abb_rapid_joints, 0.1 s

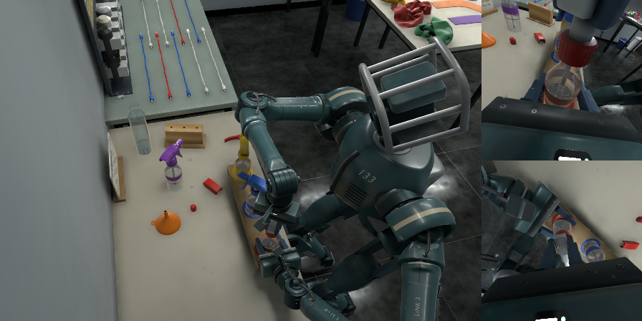R joints 102 4 -83 93 -77 97 -142, 369 69 188, 0 0 -100, 80 -60 0, 20. L joints 81 60 -106 119 -29 26 92, 364 54 77, 0 -93 -37, -100 1 -1, 55. Torso joints 273. Base. Camera 626 510 1087, -20 -60 -78, -96 27 4
T_ROB_R: MoveAbsJ [102.2,3.9,-83.1,93.1,-77.4,96.6,-142.5], vmax, fine, tool0;
T_ROB_R: g_MoveTo 19.8;
T_ROB_L: MoveAbsJ [80.6,60.4,-106.0,119.5,-29.2,26.2,92.3], vmax, fine, tool0;
T_ROB_L: g_MoveTo 55.3;
Set_torso [273.0];
Set_base [0.0,0.0,0.0];

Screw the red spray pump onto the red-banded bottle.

T_ROB_R: MoveAbsJ [103.1,4.4,-84.3,93.3,-76.7,95.5,-124.0], vmax, fine, tool0;
T_ROB_R: g_MoveTo 0.0;
T_ROB_L: g_MoveTo 49.8;
